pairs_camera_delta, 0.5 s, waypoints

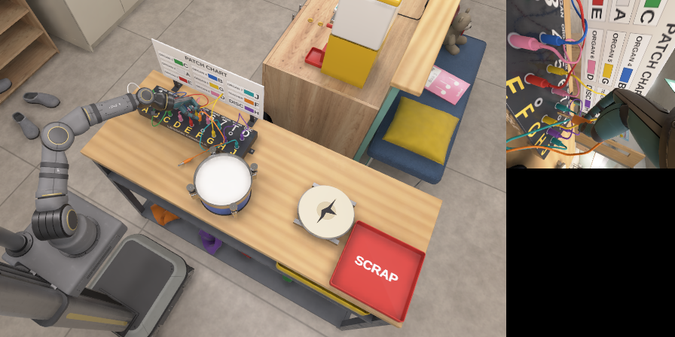R -214 -208 1348, 67 66 35, 54 -75 38, 2, tips 14 29 104, 13 49 106, 6 38 52. Base. Camera 1259, 0 -45 -89

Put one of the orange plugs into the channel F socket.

position x=+0 y=+15 z=+34 rotation rx=-3.4 ry=+5.6 rz=-1.2 grip=-2 thumb thumb_x=+0 thumb_y=+10 thumb_z=-3 index index_x=+2 index_y=-12 index_z=-5 middle middle_x=+0 middle_y=+0 middle_z=+0 | base forward=+0 left=+0 turn_left=+0.0
